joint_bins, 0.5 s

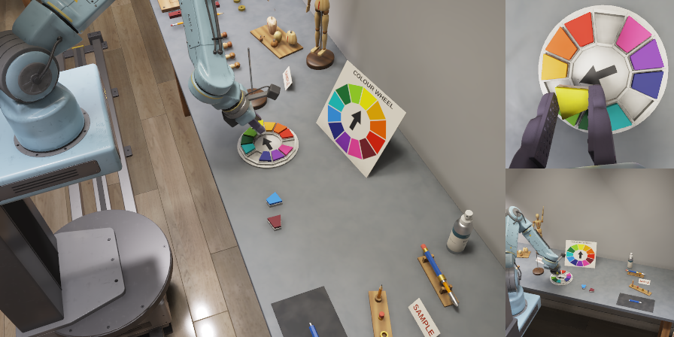R joints -26 65 -46 131 -26 -59 -105, 515 -78 712, 50 -5 -87, -10 -100 0, 29. Torso joints 468. Camera 271 -939 1576, 16 64 -75, 95 -32 -7

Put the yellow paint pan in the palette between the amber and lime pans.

125 138 130 121 130 110 117 85 127
